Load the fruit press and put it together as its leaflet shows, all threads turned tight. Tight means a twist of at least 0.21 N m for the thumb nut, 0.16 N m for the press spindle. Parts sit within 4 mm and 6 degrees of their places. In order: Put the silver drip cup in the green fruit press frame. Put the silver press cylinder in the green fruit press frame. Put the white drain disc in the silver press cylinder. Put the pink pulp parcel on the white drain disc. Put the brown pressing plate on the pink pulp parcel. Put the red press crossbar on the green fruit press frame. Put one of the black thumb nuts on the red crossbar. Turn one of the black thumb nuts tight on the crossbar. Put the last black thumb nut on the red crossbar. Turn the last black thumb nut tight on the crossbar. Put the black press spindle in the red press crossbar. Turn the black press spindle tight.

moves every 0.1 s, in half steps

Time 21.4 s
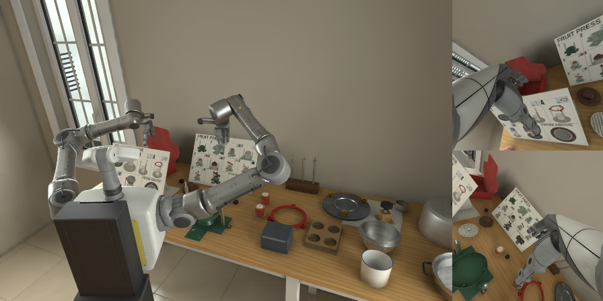C525 R485650579500600500505500600104t509490633i525612635m507613635r489613631e534637493 L387661639500600500495500400104t509510633i525388635m507387635r489387631e303640590

R497498497 L497498497
R497494497 L497494497
R499486497e498484499 L498486499e502490501
R499474497e500472500 L498474499e502478501
R497462497e500460500 L497462497e501464503
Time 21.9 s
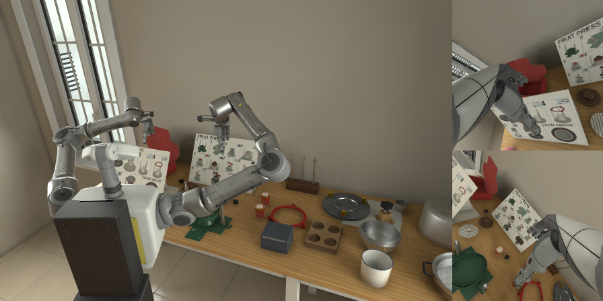C525 R485647579500600500505500600104t509490633i525612635m507613635r489613631e534634493 L387657639500600500495500400104t509510633i525388635m507387635r489387631e303637590

R497452497e498450499 L497452497e502458501
R497442497e495442498 L497442497e504450500
R497444497e495444498 L497444497e504452500
R497450497e496450498 L497450497e504456502
R498454499e498452499 L498454499e504458502
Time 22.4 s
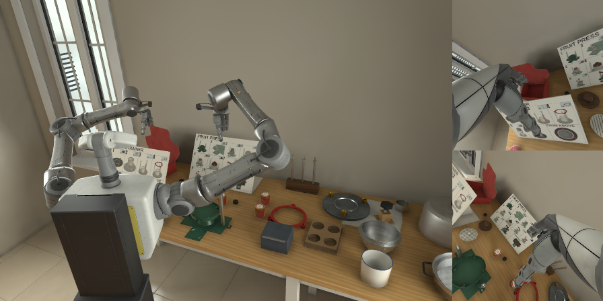C525 R485634579500600500505500600104t509490633i525612635m507613635r489613631e534621493 L386644639500600500495500400104t509510633i525388635m507387635r489387631e304625589

R498454499e498452499 L498454499e504458502
R497454497e498452499 L499454497e502458501
R497454497e498452499 L497454497e502458501
R497454497e498452499 L497454497e502458501
R497454497e498452499 L496454498e502458501
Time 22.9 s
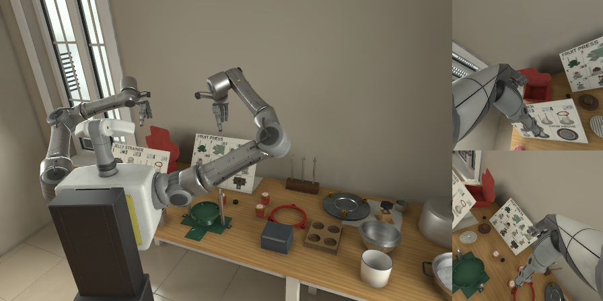C525 R485622579500600500505500600104t509490633i525612635m507613635r489613631e533610493 L387633639500600500495500400104t509510633i525388635m507387635r489387631e304614589

R497454497e498454499 L496456498e502460501
R497458497e498456499 L497458497e502462501
R497460497e500458500 L497460497e502462501
R497458497e500456500 L497458497e502460501
R497456497e499454502 L497456497e502460501
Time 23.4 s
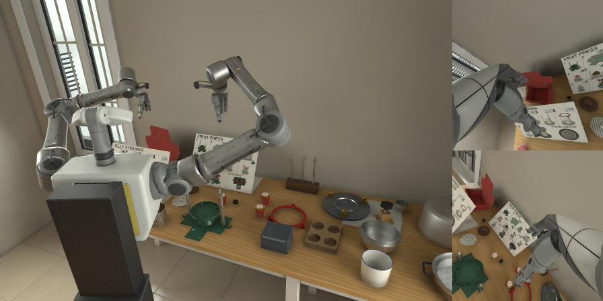C525 R485612579500600500505500600104t509490633i525612635m507613635r489613631e534599493 L387622639500600500495500400104t509510633i525388635m507387635r489387631e304603589

R497458497e500454500 L497458497e503462503
R497466497e503462503 L496466498e500464504
R496476498e503474503 L498476499e501474503
Re501486503
R499496497
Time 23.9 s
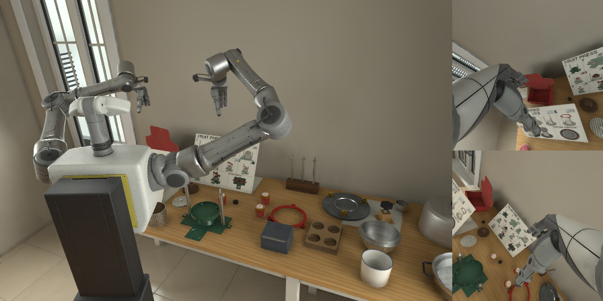C525 R485606579500600500505500600104t509490633i525612635m507613635r489613631e534592493 L387616639500600500495500400104t509510633i525388635m507387635r489387631e303595590

hold
hold
hold
hold
R498498499500502500500
R504502502500504504500 L497498497
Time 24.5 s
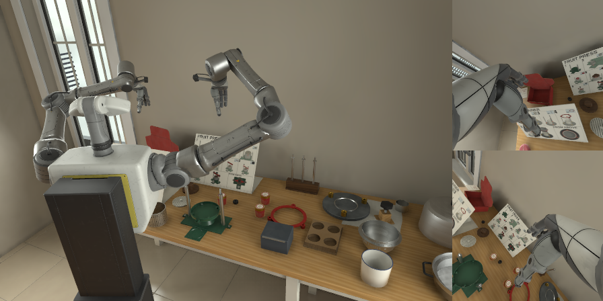C525 R485606579499600500506500600104t509490633i525612635m507613635r489613631e534592493 L387616639500600500495500400104t509510633i525388635m507387635r489387631e303595590

R508508506500508509500
R514516513500514515500
R518522519498518519500
R518528524496522523500e509526513
R517534530495526526500e512534521
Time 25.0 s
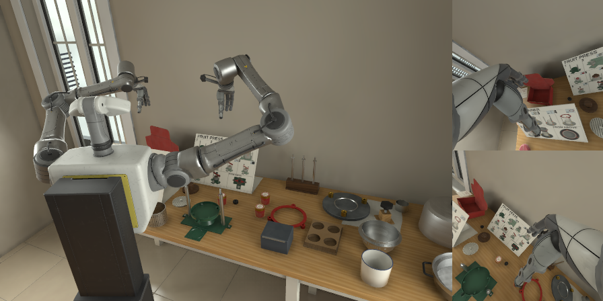C525 R489611583486599499518504598104t509490633i525612635m507613635r489613631e537598496 L387616639500600500495500400104t509510633i525388635m507387635r489387631e303595590

R514540537493528530500e513538530
R510552546490530531500e514544537
R502560554490530533500e513552548
R492566560487532534500e509554561
R479572565483532532500e504552572
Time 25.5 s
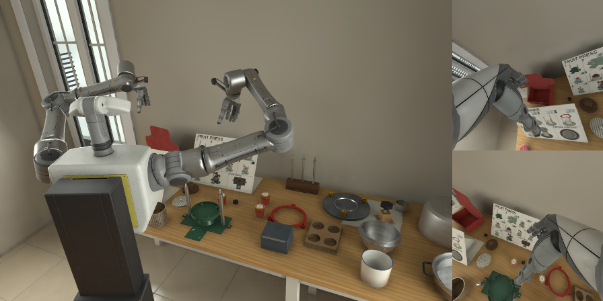C525 R489626598455589497542524588104t509490633i525612635m507613635r489613631e540610506 L387616639500600500495500400104t509510633i525388635m507387635r489387631e303595590

R463576571480532528500e498546582
R447578573480530524500e489540592
R433580575478530519500e482532597
R423580573479530512500e469518607
R414578568477530507500e462508608
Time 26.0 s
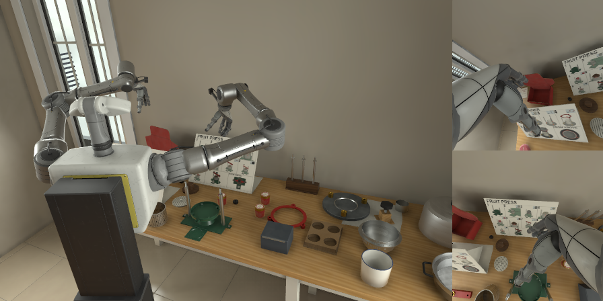C525 R474647618439579495556548567104t509490633i525612635m507613635r489613631e537619529 L387617639500600500495500400104t509510633i525388635m507387635r489387631e303595590

R410574562480528500500e449494611
R410568558484528493500e443480606
R414564549487528485500e433470604
R425556545489528480500e428458595
R436550539496528476500e424450584
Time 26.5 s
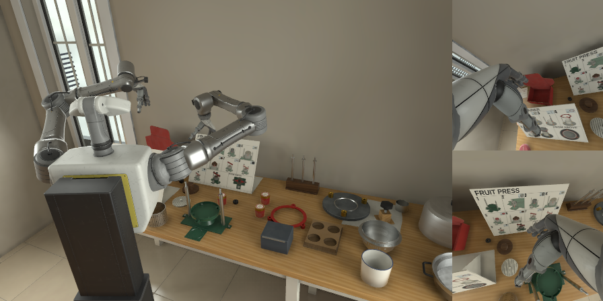C525 R453665632445584497575550544104t509490633i525612635m507613635r489613631e522613555 L387616639500600500495500400104t509510633i525388635m507387635r489387631e303595590

R453538536502528472500e420442574
R468528532505528469500e418440564 L497498497
R481516531510526467500e418438555
R495506531512526468500e420440545
R504496530516524470500e425442534
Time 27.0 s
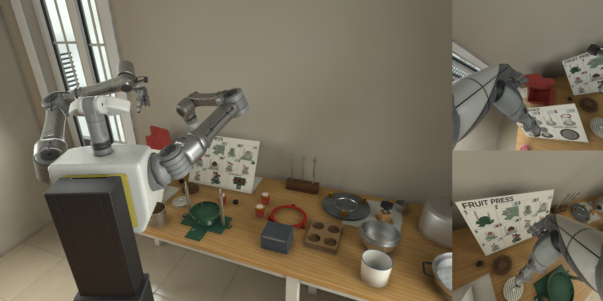C525 R449671641470594514593526525104t509490633i525612635m507613635r489613631e503597569 L386616639500600500495500400104t509510633i525388635m507387635r489387631e303595590

R512486527518520471500e429446525
R515480525519518473500e437450518
R517476521517516477500e445458515
R519476517515512481500e454466510
R516478514513510486500e464476508
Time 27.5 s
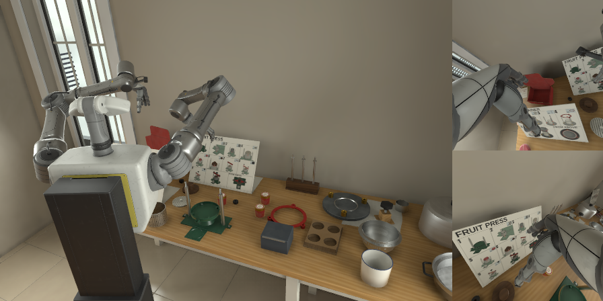C525 R454667648490595530599505515104t509490633i525612635m507613635r489613631e489584572 L386616639500600500495500400104t509510633i525388635m507387635r489387631e303595590

R509484509509506491500e473486505
R505488502505504494500e481494507
Re489500506
hold
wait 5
R498496495
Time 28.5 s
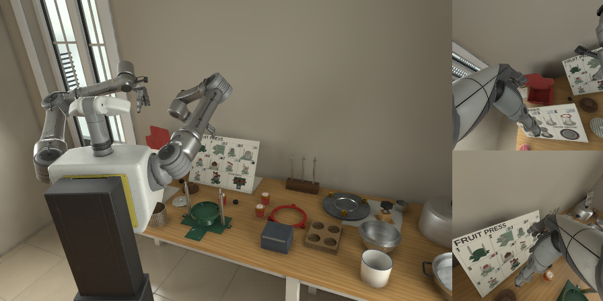C525 R456665650496594534599500512104t509490633i525612635m507613635r489613631e486581572 L386616639500600500495500400104t509510633i525388635m506387635r489387631e303595590

hold
hold
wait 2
Rr500498500
Rr499474500
Ri501500500r499442481
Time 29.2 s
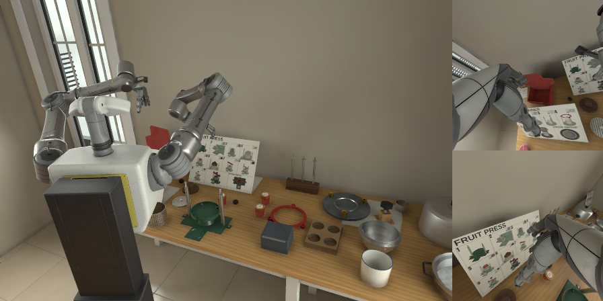C525 R456664649496594534599500512104t509490633i525612635m507613635r488607632e486581572 L386616639500600500495500400104t509510633i525388635m507387635r489387631e303595590

Rr500436454
Rr501460446
Rr502486462
Rr501498485
Rr501499493
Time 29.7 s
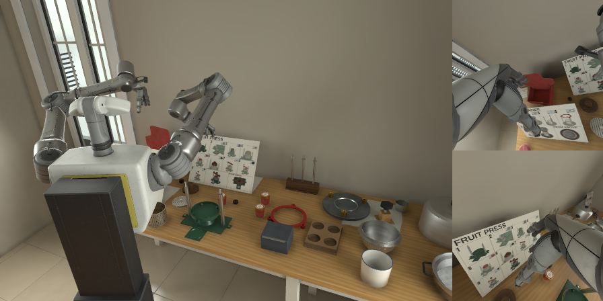C525 R456664649496594534599500512104t509490633i526612635m507613635r489543576e486581572 L386616639500600500495500400104t509510633i525388635m507387635r489387631e303595590

R498506499t501504501i500497501m500498500 L493498497
R499532502t501507501i500494501m500494500r500501497 L468498494500504500500
R499562506t502510500i500491500m500491500 L436498491500510500500
R499594511t502510500i500490500m500490500 L403500487501514498500
R497616512t502509500i500491499m500489500 L384500485500518500500
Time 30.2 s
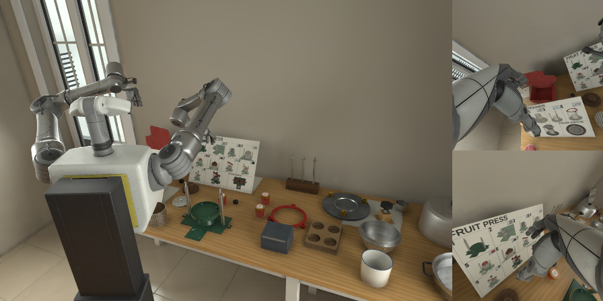C525 R456680651496594534599500512084t511502634i526601636m506602635r489544572e484588577 L372616637500600501488501401104t509510633i525388635m506387635r489387631e292597586

R499626513t501504500i500497500m500495500 L376498483500518500500
R499622511t501503500i500496500m500495500 L376498483498520499500
R502604510t500506500r500500499 L376498483498520499500e400518430
R502576505t501516500i499492500m500493499r500500497 L377498481500518500500e409516425
R502540501t500499500i500499500m500499500r500499500 L379496482500518500500e420512424
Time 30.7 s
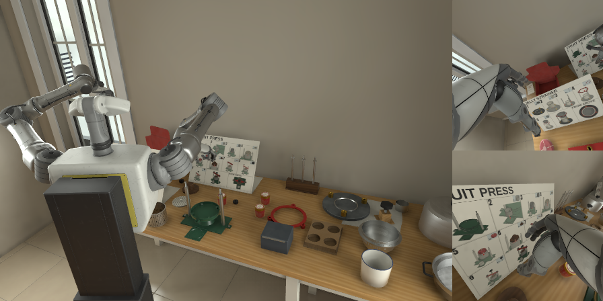C525 R456706654496594533599500512063t513514634i525593636m506594635r489544570e480605585 L340617634500600501471501404104t509510633i525388635m506387635r489387631e265602569

Rt499496500r500500501 L385498483499518502500e432512427
L401498486497514501500
L426498488498510499500
R503500499 L461498493500506500500
hold
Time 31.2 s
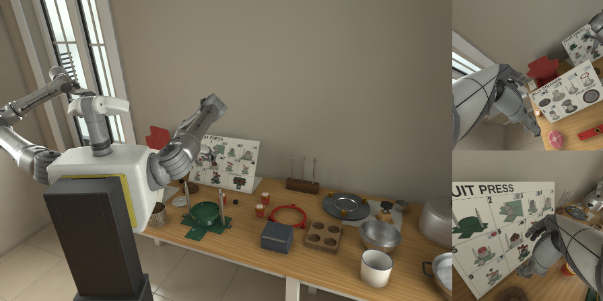C525 R456706654496594534599500512072t511507634i526595636m506595635r489544572e479607586 L321616631501600501461501408104t509510633i525388635m506387635r489387631e252604553

hold
hold
hold
hold
hold
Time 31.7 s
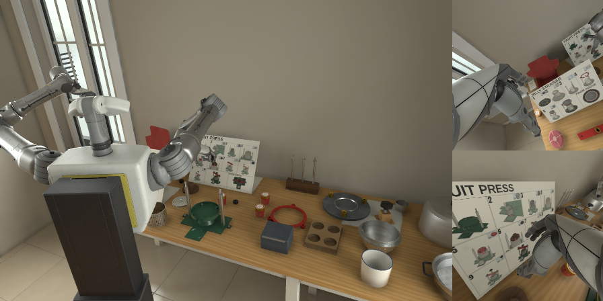C525 R456706655496594534599500512072t511507634i526595636m506595635r489544572e479607586 L321617631500600500461500408104t509510633i525388635m506387635r489387631e252604553

R503496497 L502496495
hold
hold
hold
hold
B499499500
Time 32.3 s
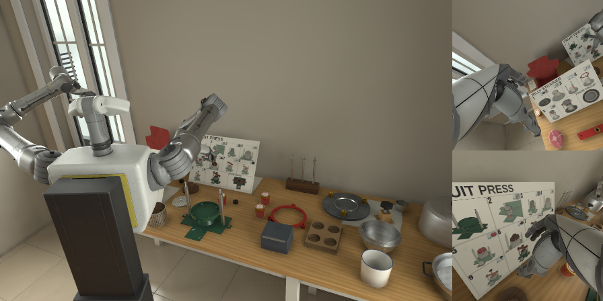C525 R456706655496594534599500512072t511507634i526595636m506595635r489544572e480606585 L321616631500600500461500408104t509510633i525388635m506387635r489387631e252604553

B495495500
B490489499
B484482499
B478476498
B473470498
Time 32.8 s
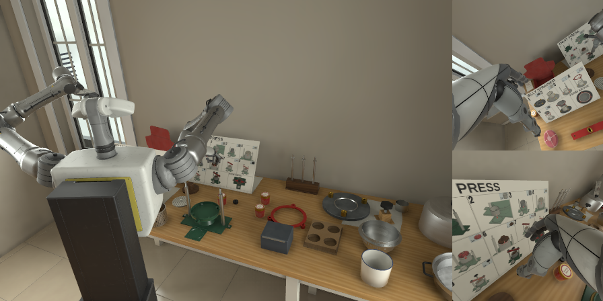C525 R464706646496594534599500511072t511507634i526595636m506595635r489544572e487606579 L330616624500600500461500408104t509510633i525388635m506387635r489387631e258604547

B468464497
B463459497
B459455497
B456452497
B453449497
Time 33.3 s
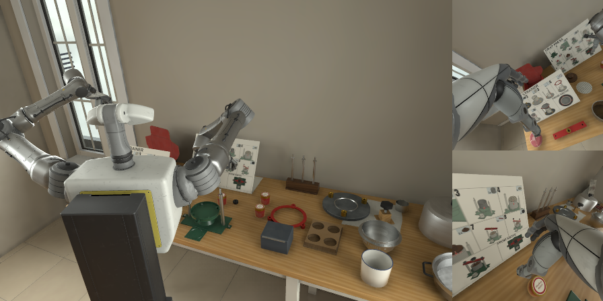C525 R485706627497594534599500511072t511507634i526595636m506595635r489544572e508606557 L350616605500600500460500408104t509510633i525388635m506387635r489387631e279604528

B451447496
L502498496 B450445496
B449444496
B449444496
B451446496
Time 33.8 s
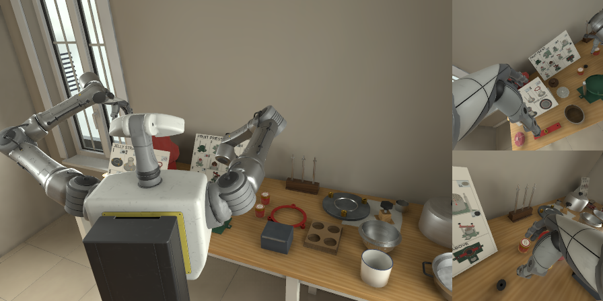C525 R517706596497594534600500509072t511507634i526595636m506595635r489544572e535606529 L381616576500600500459500409104t509510633i525388635m506387635r489387631e306604503

B452447496
B454450496
B457453497
B461457497
B465461497
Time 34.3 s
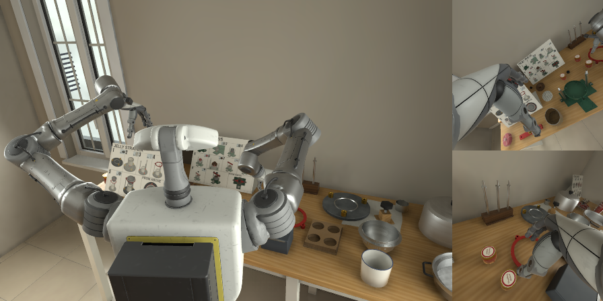C525 R541706571497594534600500508072t511507634i526595636m506595635r489544572e560607503 L406616553500600500458500409104t509510633i525388635m506387635r489387631e331604480

B470467498
B475473498
B481479498
B486485499
B492491500
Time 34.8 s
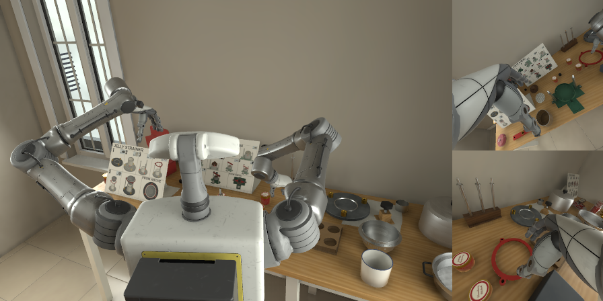C525 R553706559497594534600500507072t511507634i526595636m506595635r489544572e572607489 L417616541500600500457500410104t509510633i525388635m506387635r489387631e343604468

B498495500
B502493500
B504487499
B505479499
B507470498
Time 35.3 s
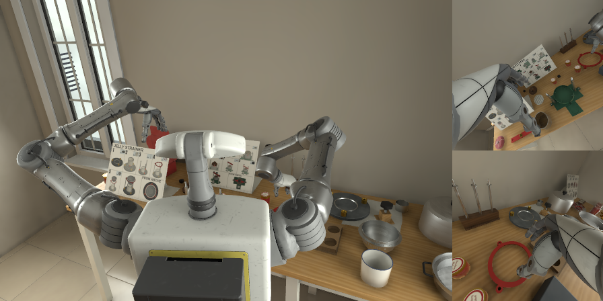C525 R559706560498594534600500507072t511507634i526595636m506595635r489544572e579607489 L423617543501600500457500410104t509510633i525388635m506387635r489387631e349604468

B509462498
B511455498
B513450498
B514444497
B515439497
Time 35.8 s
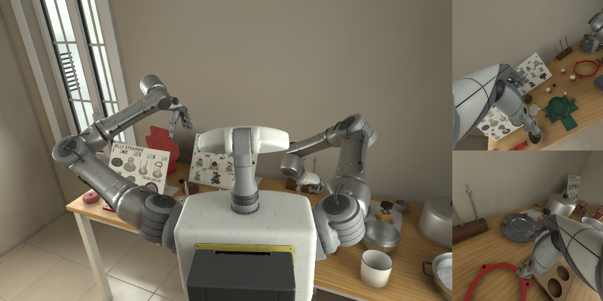C525 R587706562498594534600500506072t511507634i526595636m506595635r489544572e603607492 L451617547501600500456500410104t509510633i525388635m506387635r489387631e374604472

B516434497
B517431497
B518428496
B518427496
B518427496
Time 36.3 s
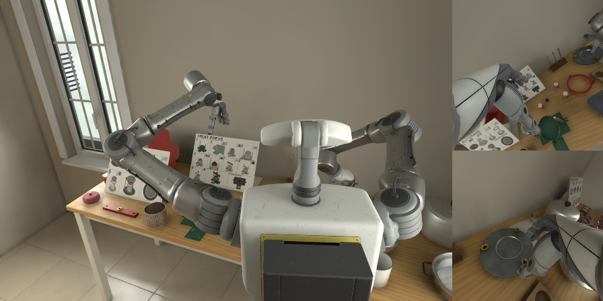C525 R626706566498594534600500505072t511507634i526595636m506595635r489544572e641607495 L490616552500600500455500411104t509510633i525388635m506387635r489387631e411604479

B518427496
B518428496
B517430497
B516433497
B515437497
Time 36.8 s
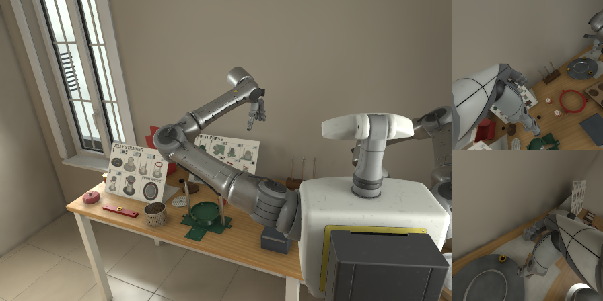C525 R661706569499594534600500504072t511507634i526595636m506595635r489544572e679606499 L525616557500600500454500411104t509510633i525388635m506387635r489387631e449604485

R499498497 B514442497
B513448497
B512454497
B510461498
B508468499
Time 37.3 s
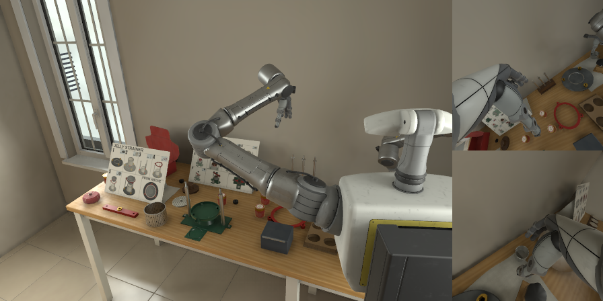C525 R691706572499594534600500503072t511507634i526595636m506595635r489544572e706606501 L555616561500600500453500412104t509510633i525388635m506387635r489387631e476604489

B506476499
B504483499
hold
hold
hold
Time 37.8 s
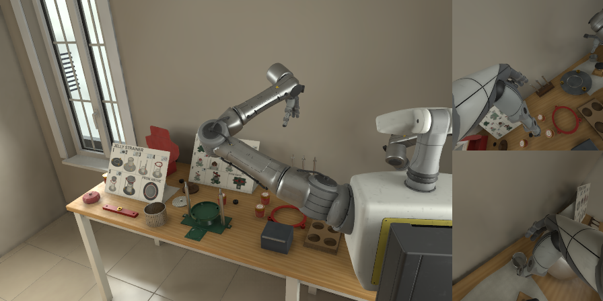C525 R697706572499594534600500503072t511507634i526595636m506595635r489544572e714606501 L561616561500600500453500412104t509510633i525388635m506387635r489387631e484604490

hold
hold
hold
hold
hold
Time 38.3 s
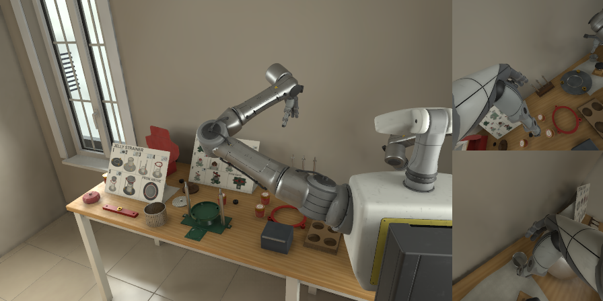C525 R697706572499594534600500503072t511507634i526595636m506595635r489544572e714607501 L561616561500600500453500412104t509510633i525388635m506387635r489387631e484604490

hold
R507518499
R516544499
R526568501
R530578503
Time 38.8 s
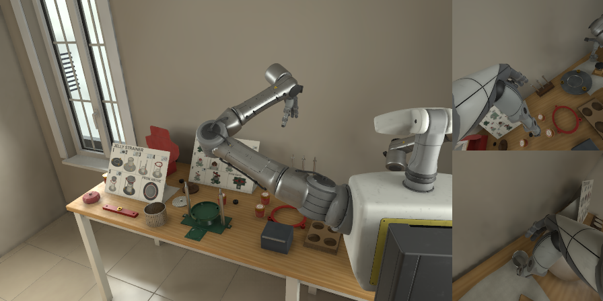C525 R700716573499594534600500503072t511507634i526595636m506595635r489544572e714612502 L560616561500600500453500412104t509510633i525388635m506387635r489387631e484604490

R528572502
R522556499
R512530497
hold
R501498498
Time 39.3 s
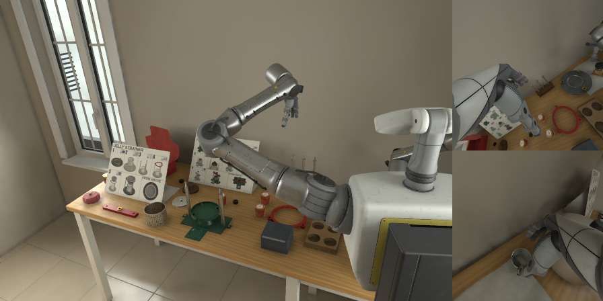C525 R704726573499594534600500503072t511507634i526595636m506595635r489544572e714621503 L561616561500600500453500412104t509510633i525388635m506387635r489387631e484604490

hold
R501500498
R501514498
R502532501
R502550501
R503558499
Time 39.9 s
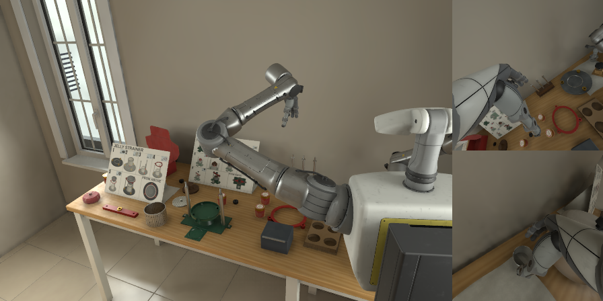C525 R704732574499594534600500503072t511507634i526595636m506595635r489544572e713626504 L561616561500600500453500412104t509510633i525388635m506387635r489387631e484604490

R502552496
R502538496
R502518496
hold
hold
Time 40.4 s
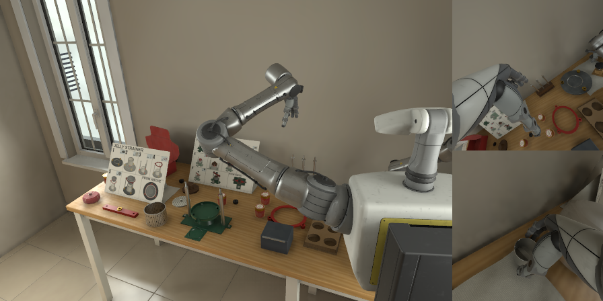C525 R704741573499594534600500503072t511507634i526595636m506595635r489544572e711632505 L561616561500600500453500412104t509510633i525388635m506387635r489387631e484604490

R501498498t500501500i500499500m500498500
Rt501504500i500496500m500495500
Rt501508500i500492500m500491500
Rt502510500i500490500m500490500
Rt502510500i500489500m500489500
Rt501508500i500495500m500495500
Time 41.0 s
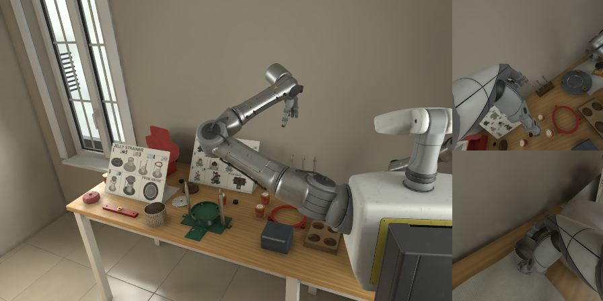C525 R704741574499594534600500503053t513516634i526585636m506585635r489544572e711632505 L561616561500600500453500412104t509510633i525388635m506387635r489387631e484604490

Rt500498500i500499500m500501500
Rt500504499i500498499m500498499r500500499
Rt500510498i499495499m500495498r500500497
Rt501515498i499493499m500492498
Rt501514499r500500497
Rt501515498i499492499m500492499r500500497
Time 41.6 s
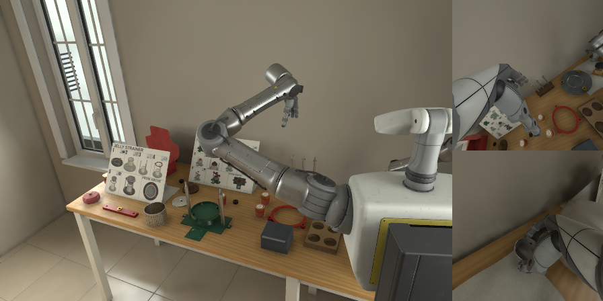C525 R704741574499594534600500503050t513517634i525583635m506584635r489544569e711632505 L561616561500600500453500412104t509510633i525388635m506387635r489387631e484604490

Rt501515498r500500497
Rt501515498r500500497
Rt501515498r500501497
Rt501515498r500501497
Rt501515498r500501497
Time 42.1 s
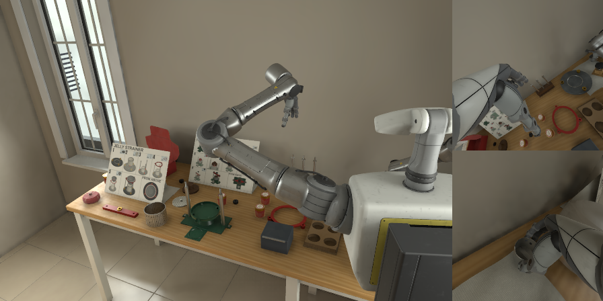C525 R704741574499594534600500503050t513517634i525583635m506583635r489545564e711632505 L561616561500600500453500412104t509510633i525388635m506387635r489387631e484604490

Rt501515498r500501497
R503498499t501515498
Rt500515498r500501498
Rt500515498
Rt500515498
Rt500515498i500492499
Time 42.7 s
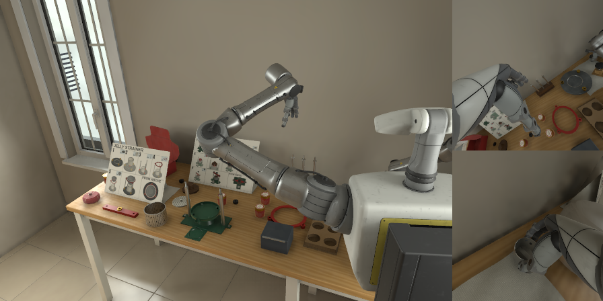C525 R704741574499594534600500503050t513517634i525583635m506583635r489546560e711633505 L561616561500600500453500412104t509510633i525388635m506387635r489387631e484604490

R502488496t500515498
R502470496t500515498
R497446497t500515498
R489424491500502500500t500515498
R477408483500504500500t500515498
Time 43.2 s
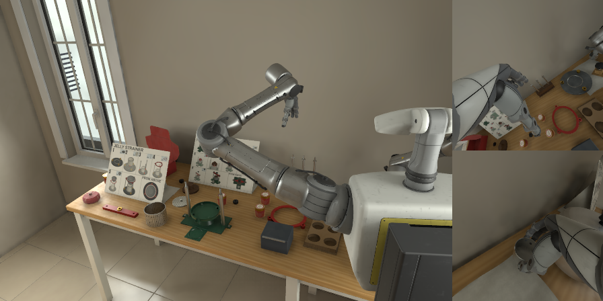C525 R704731573499594534600500502050t513517634i526583635m507583635r489546560e713625504 L561616561500600500453500412104t509510633i525388635m506387635r489387631e484604490

R461402474500506500500t500515498e495430496
R446408464t500515498e486432498
R430420457500504500500t500515498e475442502
R423436452498506499500t500515498
R419452450t500515498
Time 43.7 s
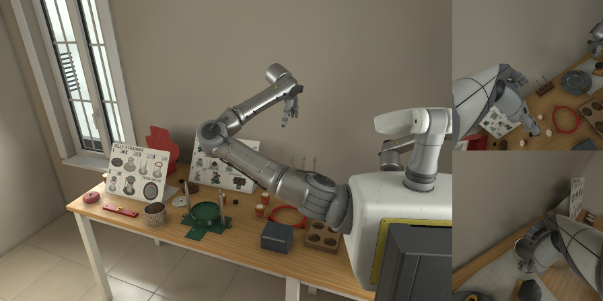C525 R689710564501594535600500498050t513517634i526583635m507583635r489546560e710608503 L560616561500600500453500412104t509510633i525388635m506387635r489387631e484604490

R426468455497504501500t500515498
R440478464t500515498
R461488474t501515498
R484494486t501515498
Rt501515498
